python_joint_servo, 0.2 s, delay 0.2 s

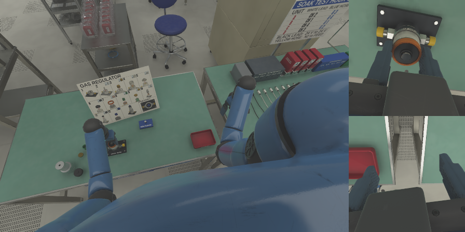R joints 43 11 100 0 -111 -43, 385 -496 177, 0 0 -100, 0 -100 0, 94. L joints -3 9 87 0 -96 -7, 491 196 89, 0 0 -100, -17 -98 0, 43. Torso joints 828. Base. Camera 91 -25 916, 45 -19 -87, -39 -92 0
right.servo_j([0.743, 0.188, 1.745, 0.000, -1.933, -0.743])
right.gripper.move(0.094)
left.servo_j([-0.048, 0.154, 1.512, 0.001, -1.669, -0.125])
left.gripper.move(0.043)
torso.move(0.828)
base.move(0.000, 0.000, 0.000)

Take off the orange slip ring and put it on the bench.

left.servo_j([-0.048, 0.155, 1.530, 0.001, -1.688, -0.125])
left.gripper.move(0.033)
